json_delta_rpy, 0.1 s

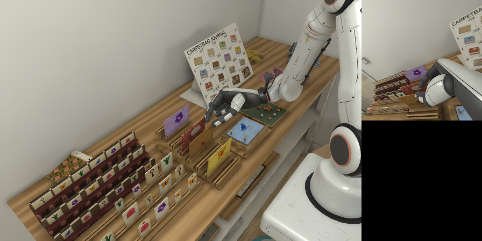R 521 -53 964, 12 89 -45, 99 -16 -5, 3, tips 21 49 177, 22 84 179, 9 62 105, -14 57 94, -30 55 84. Base. Camera 62 594 1634, 53 -55 -65, -74 -67 -3

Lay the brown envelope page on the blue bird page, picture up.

{"arm": {"position": {"x": 0.0, "y": 0.2, "z": -6.1}}}
